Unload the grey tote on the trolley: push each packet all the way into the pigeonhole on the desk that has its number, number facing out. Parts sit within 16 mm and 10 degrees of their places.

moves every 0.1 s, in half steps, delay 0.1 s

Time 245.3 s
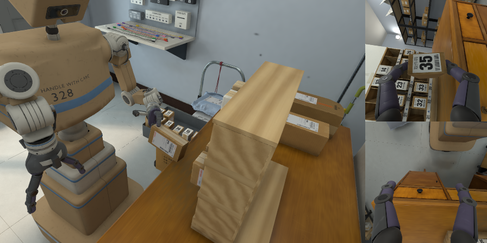C534 R430624343500600500549500587126t500426646i500574647e384546318 L489622402518497402485599494067t500544646i500460646e444646510

L518496399509490482500
L516498416509492489500
L512500443508494493500
L507498470505496496500
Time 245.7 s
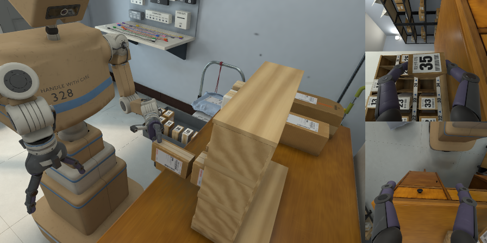C534 R430624342500600500549500587126t500426646i500574647e384546318 L493621381524499403499600498067t500544646i500460646e446645491

L501498491
hold
L499498503
L503496501
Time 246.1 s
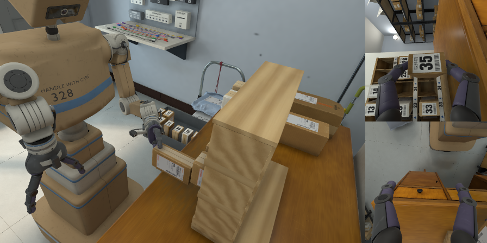C534 R430624343500600500549500587126t500426646i500574647e384546318 L494621377526501403500600501067t500544646i500460646e446644487

L518494492499500498500
L536490481
L550490474
L557490470499500498500
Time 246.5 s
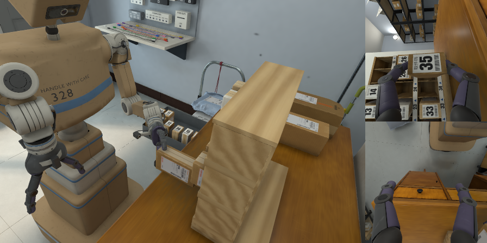C534 R430624342500600500549500587126t500426646i500574647e384546318 L499620374526500403501600501067t500544646i500460646e450643485

L564494466
L571494461
L576498457
L580502456
